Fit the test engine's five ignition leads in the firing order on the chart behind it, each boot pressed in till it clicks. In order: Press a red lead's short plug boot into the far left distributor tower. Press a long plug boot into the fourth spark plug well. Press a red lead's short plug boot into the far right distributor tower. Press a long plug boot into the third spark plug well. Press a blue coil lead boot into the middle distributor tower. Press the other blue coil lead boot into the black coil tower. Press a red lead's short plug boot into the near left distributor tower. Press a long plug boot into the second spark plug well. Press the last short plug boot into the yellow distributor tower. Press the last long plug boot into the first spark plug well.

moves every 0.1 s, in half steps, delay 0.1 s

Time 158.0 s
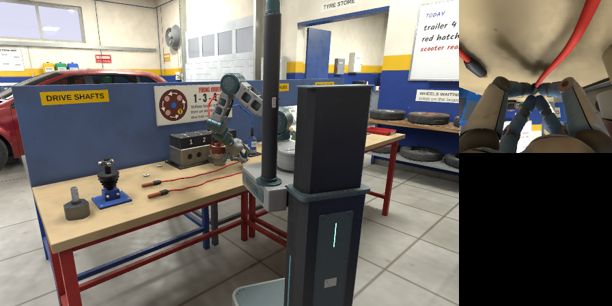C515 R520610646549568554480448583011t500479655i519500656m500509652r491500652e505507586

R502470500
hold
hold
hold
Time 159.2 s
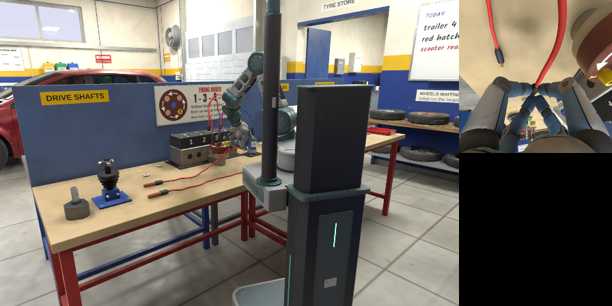C515 R519591639523588542501456590010t500480655i519500655m500509651r491500651e536485578

R470464494477508554500t500531478i455500461m500466468r534500468
R466466495477508554500
R463468500475508555500
R458468505475508553500t500530479m500467469
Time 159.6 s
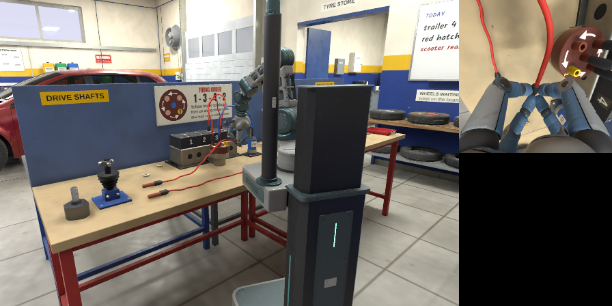C515 R512585637490596527520475595008t500481655i518500655m500508651r492500651e555481574

R455470510475510553500
R450472513475512553500
R445476519473512553500
R442480525473512551500
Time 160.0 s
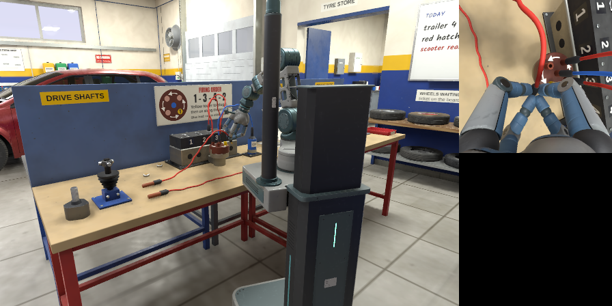C515 R501578638457589513532501595009t500481655i518500655m500508651r492500651e563482579

R447488528473512545500
R455496527478510538500
R466504520484508528500
R477508515488506521500
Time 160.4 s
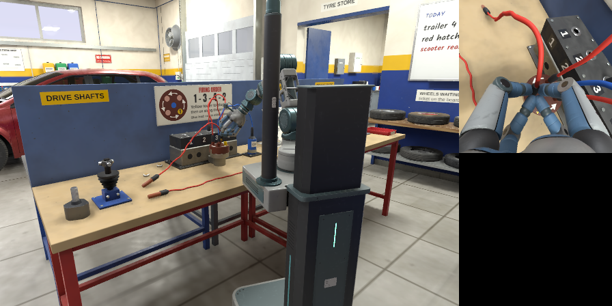C515 R490576643434575503535527590009t500481655i518500655m500508651r492500651e563487592

R489508507
hold
R500500500
hold
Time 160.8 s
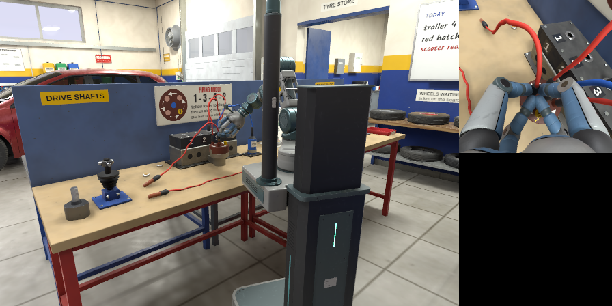C515 R488577645429571502535533588009t500481655i518500655m500508651r492500651e562490597

hold
hold
hold
hold
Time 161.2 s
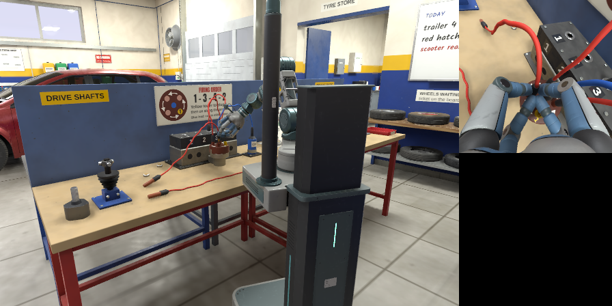C515 R488577645429570502535533588009t500481655i518500655m500508651r492500651e562490597

R500500500498500502500
R500502498497502503500
R498504498495504503500
R498506498493506506500
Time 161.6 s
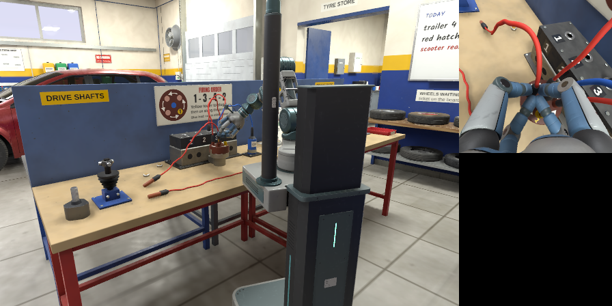C515 R488578645428570502535534587009t500481655i518500655m500508651r492500651e562490598

R498506498493506506500
R500506500
R500506500
R500508500
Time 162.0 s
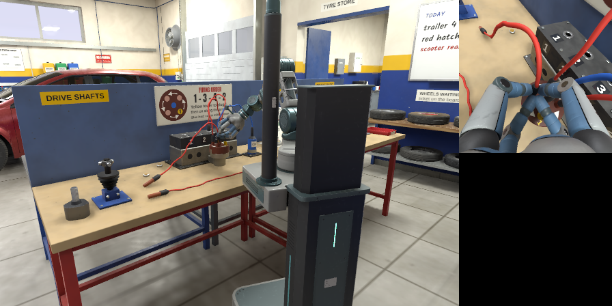C515 R487579644426568501537539585009t500481655i518500655m500508651r492500651e562491599

R502510500
R502512500
R500512500
R500512500
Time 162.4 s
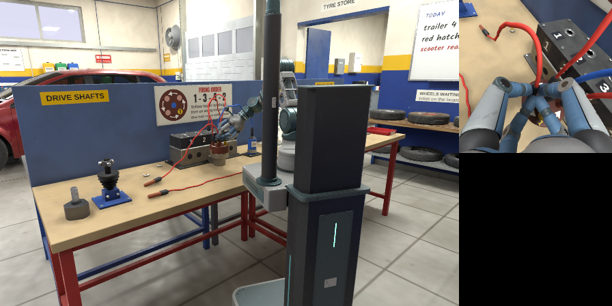C515 R488581644426568501537538585008t500481655i518500655m500508651r492500651e562491600

R500514500
R500516500
R500516500
R500518500
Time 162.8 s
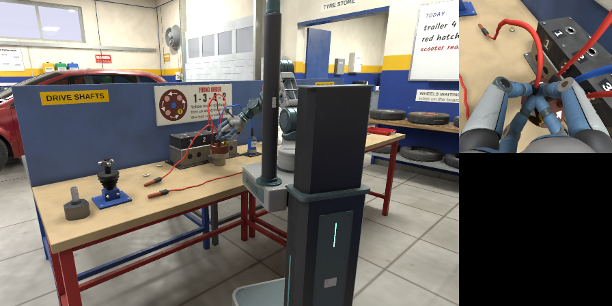C515 R487583644426567502537538585008t500481654i518500655m500508651r492500651e562492602

R500520500
R500522500
R500522500
R500526500
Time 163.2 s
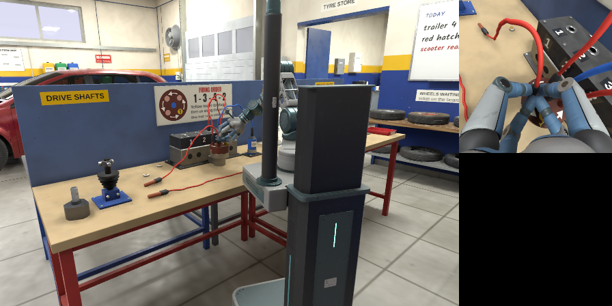C515 R488584644425567502536538585008t500481654i518500655m500508651r492500651e562493603

R500530500
R500534500
R500538500
R498502502500500498500
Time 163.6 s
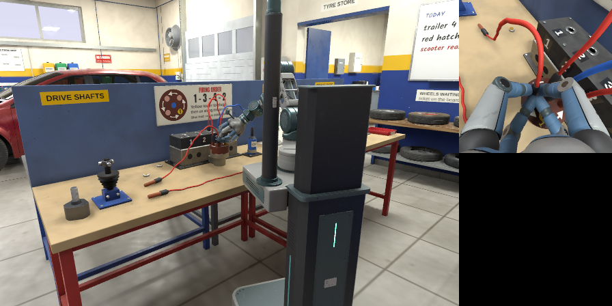C515 R488585645425566502536539585007t500482653i517500654m500508651r492500651e562494604

R496496501499500496500
hold
hold
hold
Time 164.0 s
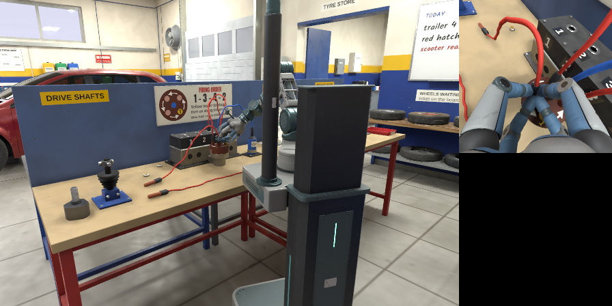C515 R488585645426567501536539585007t500482653i516500654m500508651r492500651e562494603

hold
R500500500500500498500t500527482i460500465m500468471r532500470
R500498500500500500500t500518490i471500480m500480485r520500484
R500498500500500498500t500503500i494500497m500502500r498500500
R500496500t500493504i508500503m500516506r484500506
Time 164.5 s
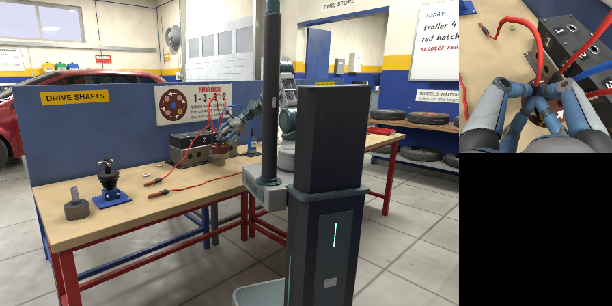C515 R488584645426567501536539585008t500482654i516500654m500509651r491500651e562493603

R498494500501500496500t500493504i510500503m500516506r484500506
R496494499501500494500t500493503i510500503
R496496499t500495502i509500503
Rt500497501i508500503
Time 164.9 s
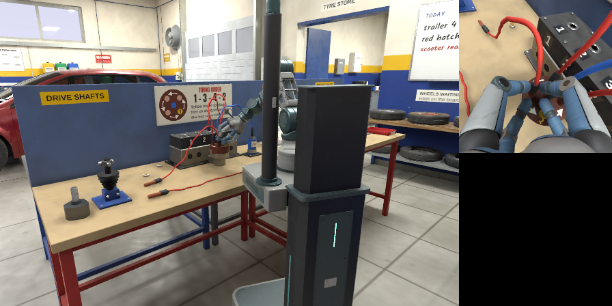C515 R488584644428570501538538585031t500474658i523500656m500524657r476500657e561492602

Rt500500499i507500502
Rt500502499i507500502
hold
R500496500
R504492501
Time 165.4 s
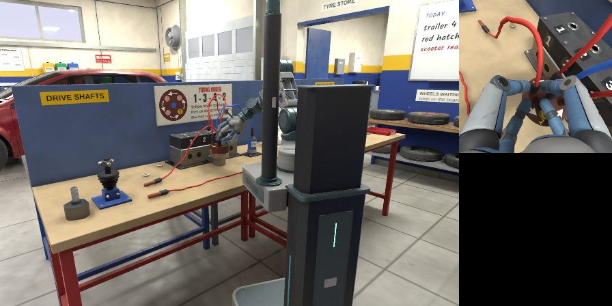C515 R488584644428570501538538585032t500474657i526500658m500525657r475500657e561492601

R508490500500500498500
R513488501
R518482500i501500500
R524476497502498500500t500494500i504500499m500507500r493500500
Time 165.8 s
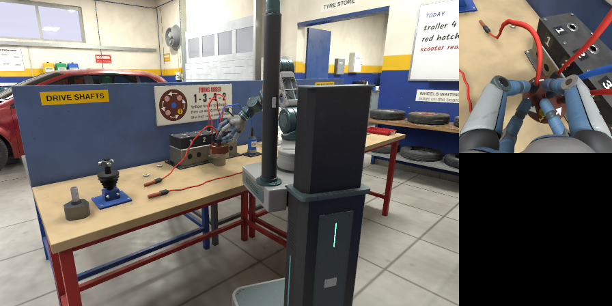C515 R489582644429570501538537585032t500474657i530500659m500525657r475500657e562491600

R528470486505490497500t500493500i503500498r492500500
R526464470511478495500i502500499m500506500
R504464438519464494500r497500500
R473470410525454494500
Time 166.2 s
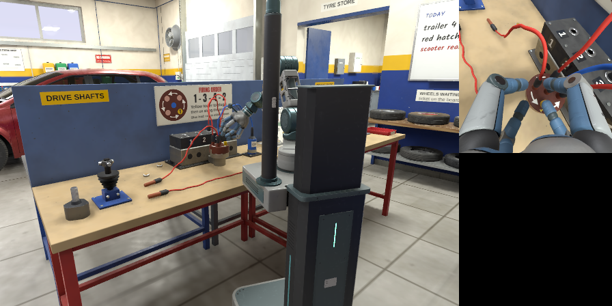C515 R495575641430572499532533589044t500468657i533500657m500531657r468500657e566488595

R444482396528448496500
R428494397528448498500
R417502404527448502500
R409506408526446504500
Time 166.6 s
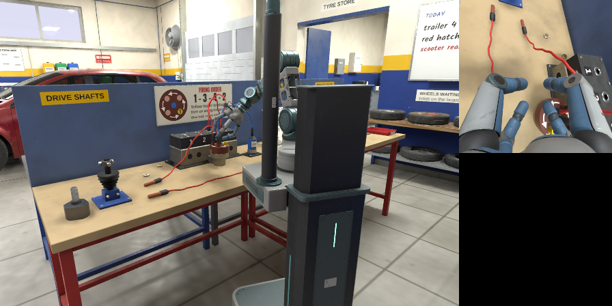C515 R485571621435575489499513599046t500468657i533500658m500532657r468500657e563483584

R405512415524446507500
R402520420525446509500
R399524426525444511500
R399530433523444513500
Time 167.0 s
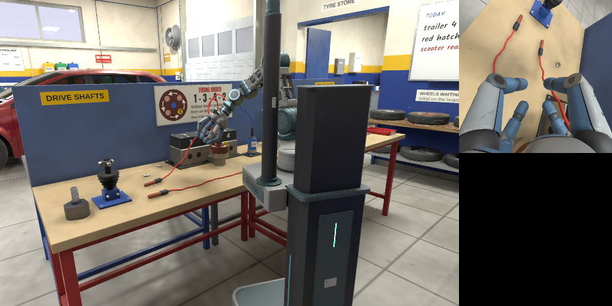C515 R465574602438575478460493591046t500468657i533500658m500532657r468500657e550484583

R398536441522446514500
R400540447522446516500
R399546453522446516500
R401552459522446516500
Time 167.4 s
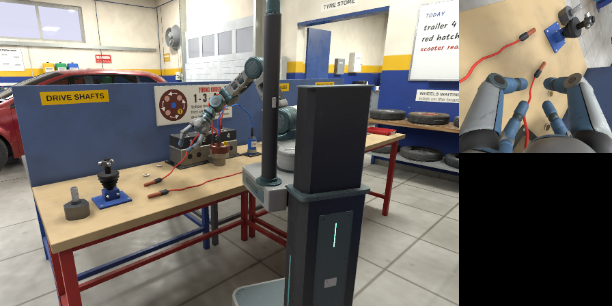C515 R444581589442574466428474565046t500468657i533500658m500532657r468500657e530491588

R402562465520446518500
R406570472519448518500
R417574480516456515500
R432574489513468511500
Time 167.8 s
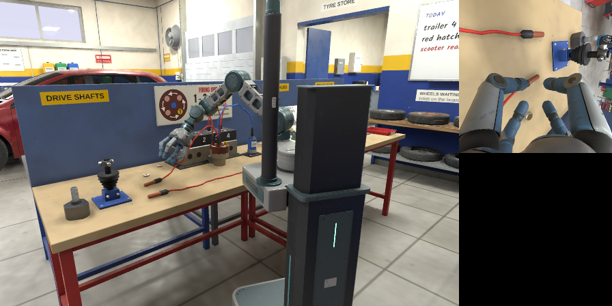C515 R423594580450574455413458527046t500468657i533500658m500532657r468500657e508507592

R456564496506484507500
R478548501
R493524504
hold
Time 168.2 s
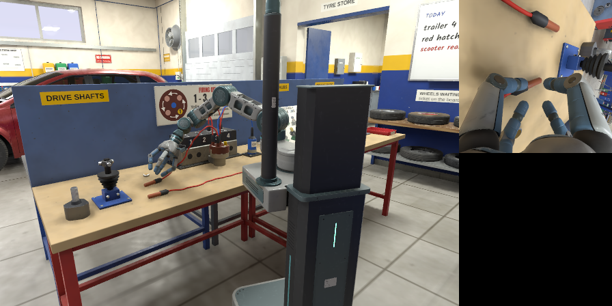C515 R413608578454574450413452511046t500468657i533500658m500532657r468500657e496521593

R500500502
hold
hold
hold
R501514504
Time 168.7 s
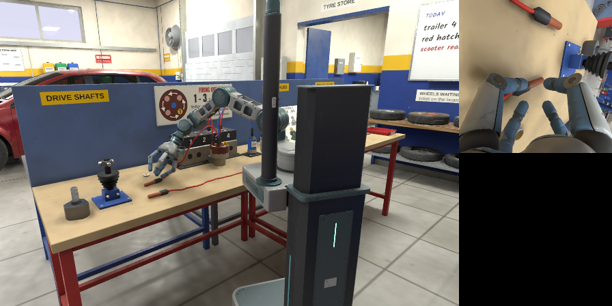C515 R412609578453574451413452511046t500468657i533500658m500532657r468500657e496522593

R499530506498498502500
R499534504
R500526502t500505500i495500500m500496500r505500500
R502516500
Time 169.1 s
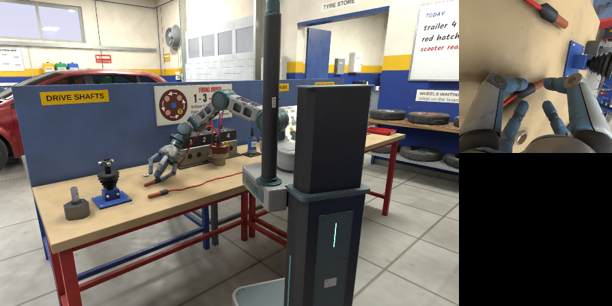C515 R412614579453573450413451511046t500468657i533500658m500532657r468500657e494526595

R502510500t500505500i495500500m500496500r505500500
Rt500505500i495500500m500496500r505500500
Ri495500500m500496500
R500500500t500506497i490500496m500490496r510500496
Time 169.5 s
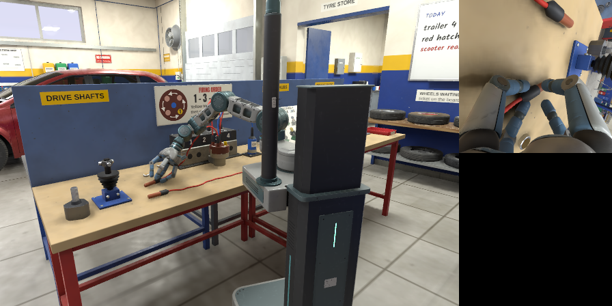C515 R412616579453573450413451511036t500473657i528500658m500528657r473500658e494527595

Rt500519489i471500483m500472484r530500482
Rt500527483i461500472m500462473r542500470
Rt500523486i473500480m500473481r538500475
Rt500522488i482500487m500482488r537500476
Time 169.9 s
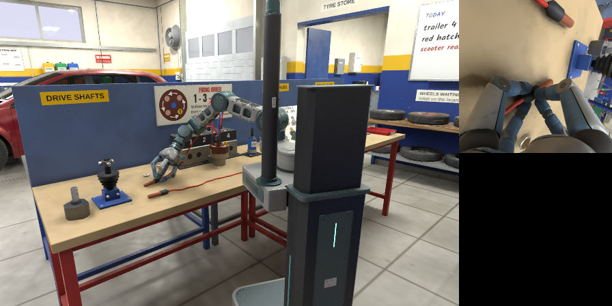C515 R412616579453573450413451511013t500478655i508500649m500510649r476500656e494527595

R500498500t500523487i481500486m500481486r538500474
R500490500i479500484m500479485r540500472
R500480500t500527483i475500480m500475480r544500466
R500470500t500529481i472500476m500472476r547500461
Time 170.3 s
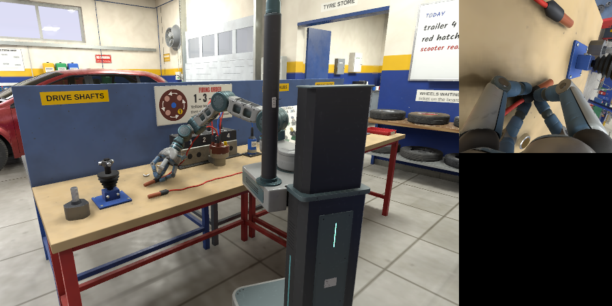C515 R412615579453573450413451511013t500478655i508500649m500509649r476500656e494527595

R502464500i472500475
R500456500t500530481m500472476e516478496
R500454500r547500461
R500468500
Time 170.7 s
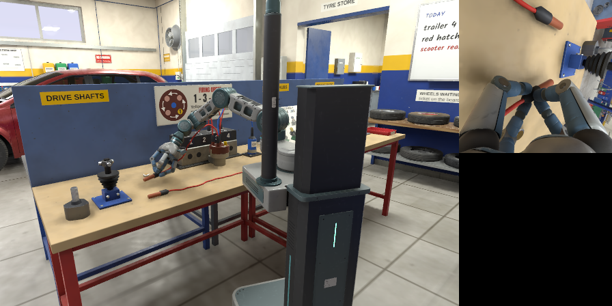C515 R412608579453573450413451511012t500478655i508500648m500509649r476500656e496522594

R500488500498500500500
hold
hold
hold
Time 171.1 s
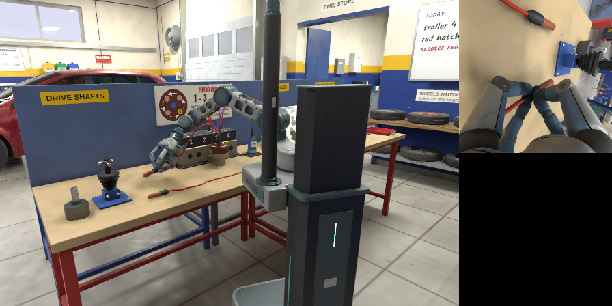C515 R412604579453572450413451511012t500478655i508500648m500509649r476500656e497521594

R510480510512498499500
R522458524526496498500t500529481r548501460
R534434543538494496500
R545422562545492492500
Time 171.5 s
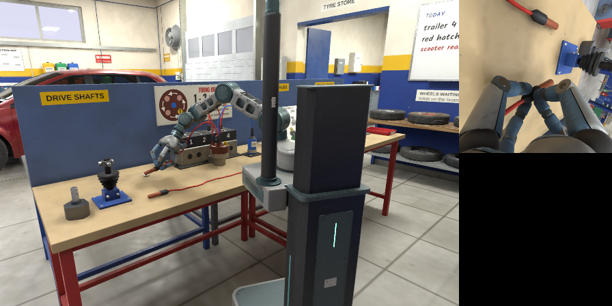C515 R414600581454577456413451506012t500478655i508500648m500509649r476500656e500515592

R548416575549492491500
R547416582550492493500
R542418587550492493500
R537420592549492491500
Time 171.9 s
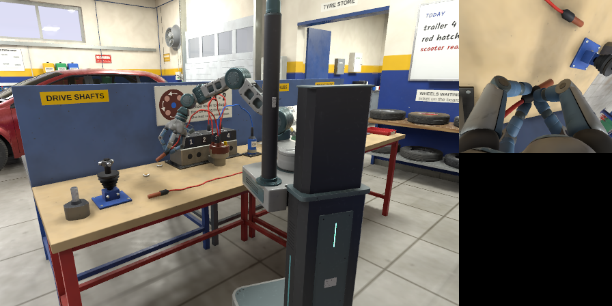C515 R424584597459589482411456485012t500478655i508500648m500509649r476500656e512500585

R534424595549492489500
R529428600549490489500
R523432603549490489500t500529482r548501460
R520436606549490489500r548501460
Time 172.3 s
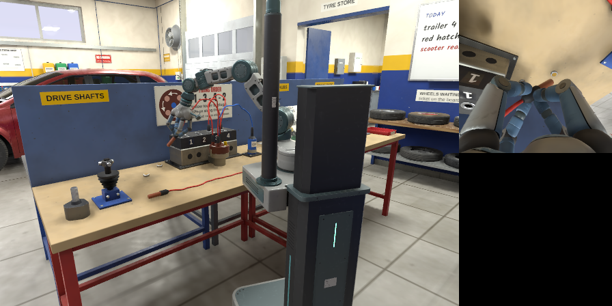C515 R431568618465593511411471466012t500478655i508500648m500509649r476500656e518493581

R514442610548488487500r548501459
R511448614550486485500r548501459
R510456617549486481500r548501459
R510466619549484479500r548502459
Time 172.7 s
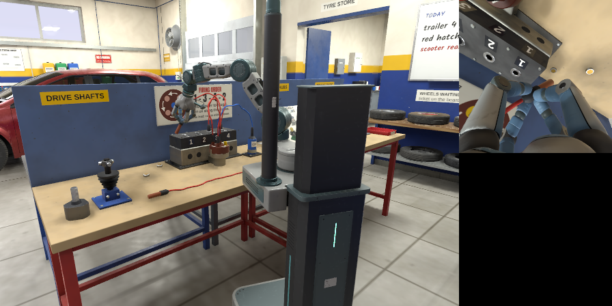C515 R435555642470587539413493451012t500478655i508500648m500509649r476500656e515493579

R519482621545482473500r548502459
R532498616542480466500r548502459
R551520589531482464500r548502459
R560538558517486465500r548502459
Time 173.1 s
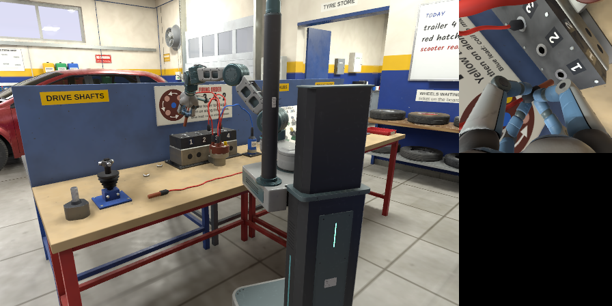C515 R440550667479576561423526442012t500478655i508500648m500509649r476500656e508498583

R552542529508492474500r548502459
R529540512502496483500r548502458
R512524499500498492500r548502458
Rr548502458
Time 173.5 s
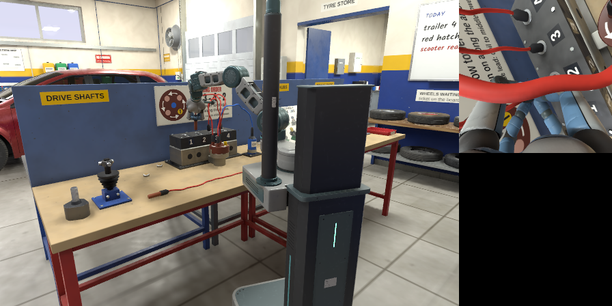C515 R450558675489575566434544439012t500478655i508500648m500509649r476500656e508499586

R502500500r548502458
Rr548502458
Rr548502458
R500500500t499528482r548502458
R498504500r548502458
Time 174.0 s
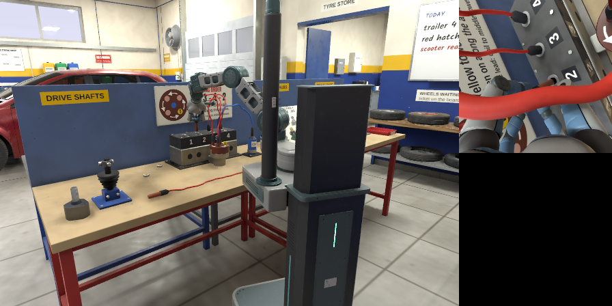C515 R451559675490575566435545439012t500478655i508500648m500509649r476500656e508499586

R498510500502500498500r548502458
R498512500r548502458
R500512498r548502458
R500510500r548502458
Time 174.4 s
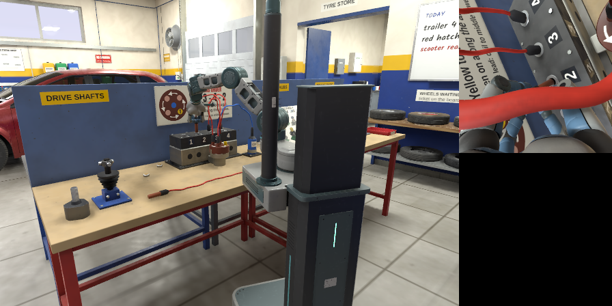C515 R450561675491574566435546439012t500478655i508500648m500509649r476500656e507500586

R500510500r548502458
R500512500t499528483r548502458
R500512500t499528483r548502458
R502510500t499528483r548503458
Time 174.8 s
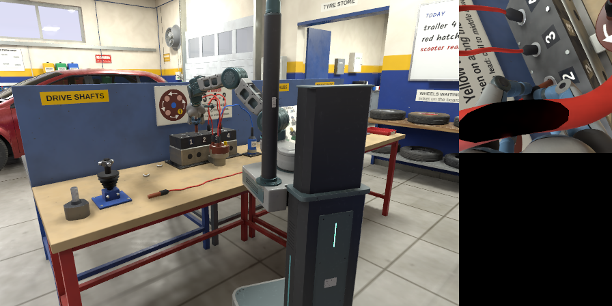C515 R450564675491574566435546439012t500478655i508500648m500509649r476500656e507501586

R502510500t499528483r548503458
R500512500t499528483r548503458
R500512500t499528483r548503458
R500510500496498501500t499528483r548503458
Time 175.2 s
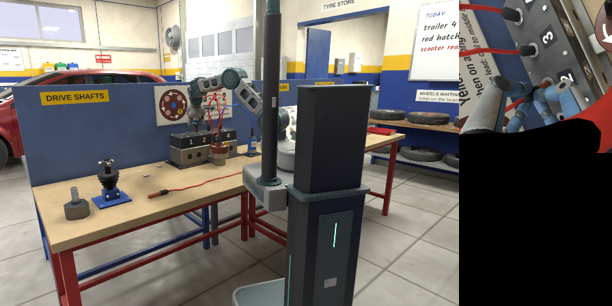C515 R450566675491574566435546439012t500478655i508500648m500509649r476500656e507501587

R500510500494498499500t499528483r548503457
R500514502491500498500t499528483r548503457
R500518500489500498500t499528483r548503457
R502520498489500498500t499528483r548503457
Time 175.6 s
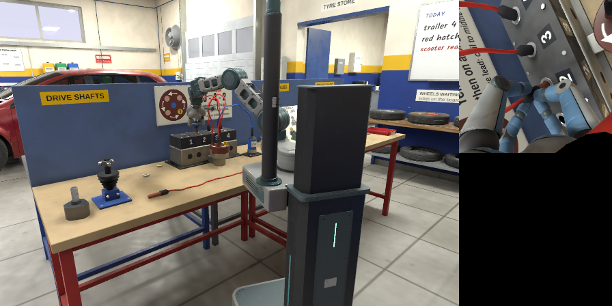C515 R450567675491577564435544438012t500478655i508500648m500509649r476500656e507502588

R500516500489500498500t499528483r548503457
R500518498489500496500t499528483r548503457
R500522500489498496500t499528483r548503457
R500526498487498497500t499528483r548503457
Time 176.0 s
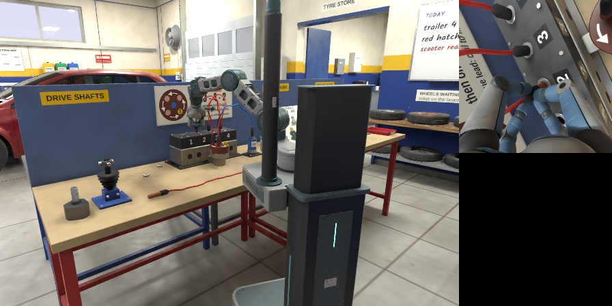C515 R450569675491580559435541435012t500478655i508500648m500509649r476500656e506503589

R502530498487500497500t499528483r548503457
R500534498489500496500t500530480r547500462
R501538496
R501542496
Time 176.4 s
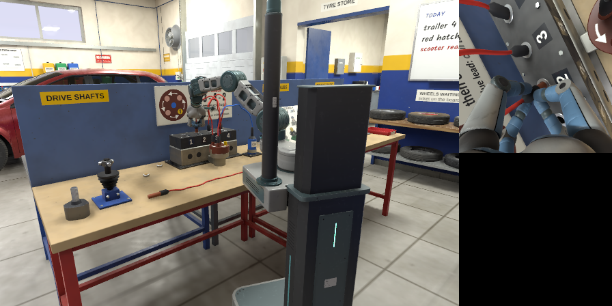C515 R450569675491582557435538434012t500478654i508500648m500509649r476500656e505504591

R501546496
R502534498
R501530496
R502530498
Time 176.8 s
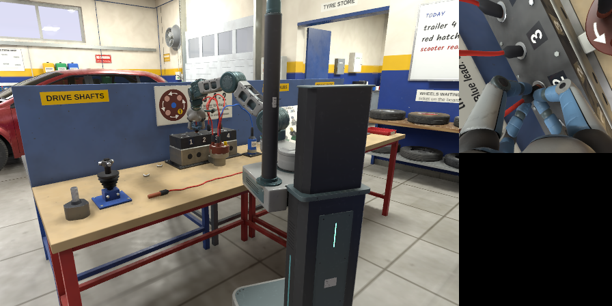C515 R450573675491582556436538434012t500478654i508500648m500509649r476500656e505505591

R502530498
R501530496
R501532496
R501536496
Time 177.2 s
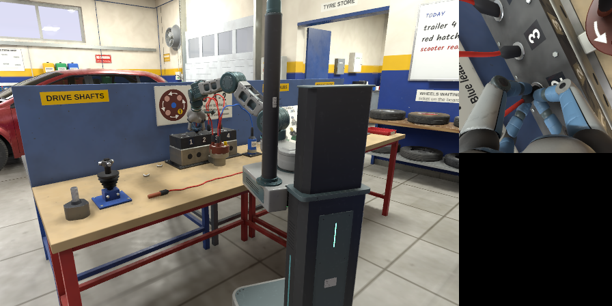C515 R450575675491582556435538434012t500478654i508500648m500509649r476500656e505506591

R499540496
R500546498
R502550498
R497504505498500500500
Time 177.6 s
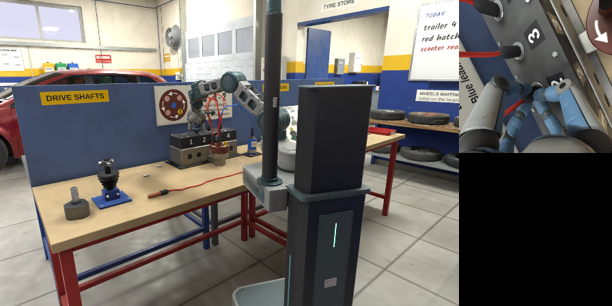C515 R450575675491581558435539435012t500478654i508500648m500509649r476500656e505506591

R497504505498500498500
hold
hold
hold
